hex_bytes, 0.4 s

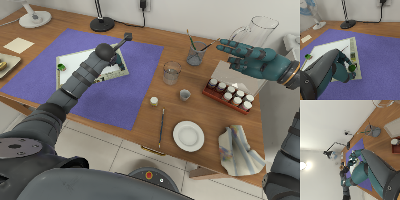R 213 233 307, -96 -21 16, 4 48 88, 81, tips 15 -2 124, 24 92 125, 6 96 125, -10 40 66, -22 39 60. L -147 482 503, 28 94 20, 59 0 -81, 16, tips 15 -24 124, 15 -67 126, 7 -44 66, -10 -41 60, -21 -41 54. Camera 1281, 0 85 53, 100 0 0

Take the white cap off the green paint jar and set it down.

81478C8D096F9A9ADF6AD80187E7FF7FF7868057FF787800800800800800800800800800800800800800FBE800800800800800800800800800800800800800800800
